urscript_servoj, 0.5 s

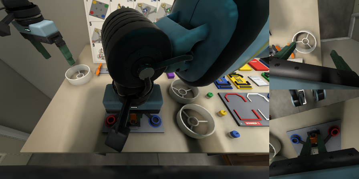R joints 140 13 -85 120 -74 90 -73, 339 4 47, 0 1 -100, 0 100 1, 19. L joints 148 48 -98 92 106 -99 24, 550 291 101, 0 0 -100, 34 94 0, 110. Torso joints 274. Base. Head 0 52. Camera 229 0 318, 62 0 -79, 0 -100 0
servoj([2.4356, 0.2301, -1.4776, 2.0970, -1.2832, 1.5667, -1.2663]) # right
rq_move(212) # right
servoj([2.5904, 0.8410, -1.7075, 1.6019, 1.8482, -1.7256, 0.4218]) # left
rq_move(1) # left
set_torso([0.274])
set_base([0.000, 0.000, 0.0000])
set_head([0.0017, 0.9064])

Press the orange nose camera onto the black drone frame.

servoj([2.4040, 0.2288, -1.5092, 2.1103, -1.3280, 1.5462, -1.2587]) # right
rq_move(255) # right
servoj([2.5890, 0.8392, -1.7080, 1.5976, 1.8478, -1.7253, 0.4192]) # left
